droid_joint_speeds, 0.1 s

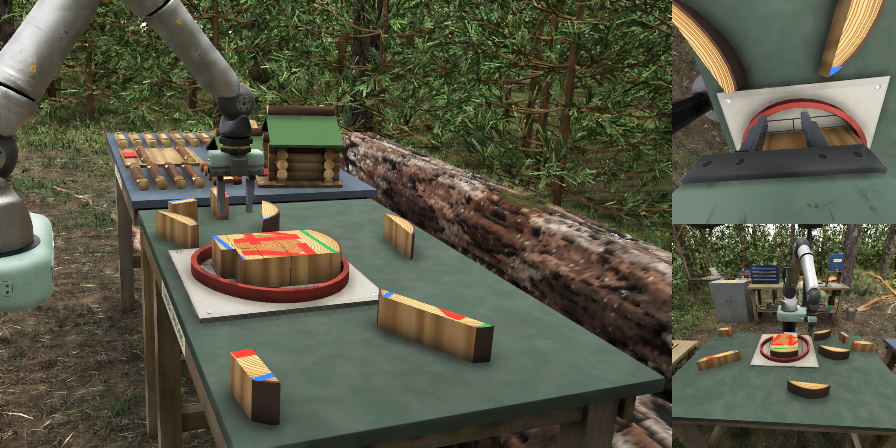R joints -21 30 -5 109 4 41 -75, 504 142 105, 0 0 -100, 100 -1 0, 48. Torso joints 531. Base. Camera 170 -1289 497, 35 89 -28, 93 -36 4

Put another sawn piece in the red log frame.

[-0.38, 0.21, 0.07, -0.40, -0.04, 0.19, 0.48, 0.57, 0.000, 0.000, 0.000, 0.00]
